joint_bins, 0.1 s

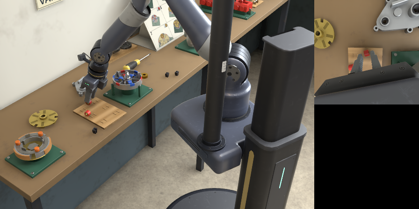R joints -46 47 92 -7 21 14, 428 367 44, 26 21 -94, 61 -79 -1, 25. Torso joints 526. Base. Camera -786 745 894, 71 -39 -58, -49 -87 -1

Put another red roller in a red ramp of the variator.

128 130 127 126 127 131 58 128 128 128 128
